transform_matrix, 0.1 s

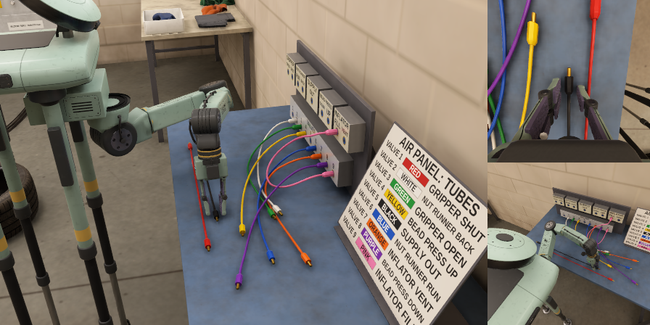R 492 -256 22, 0 -21 -98, -100 -2 0, 28. Base. Camera 395 -1401 800, 14 86 -49, 98 -18 -4
matrix: 0.015 -1.000 0.003 0.492 -0.978 -0.015 -0.207 -0.256 0.207 0.000 -0.978 0.022; gripper: 0.028
base: 0.000 0.000 0.000

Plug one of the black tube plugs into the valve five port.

matrix: 0.015 -1.000 0.002 0.492 -0.978 -0.015 -0.207 -0.256 0.207 0.001 -0.978 0.021; gripper: 0.000
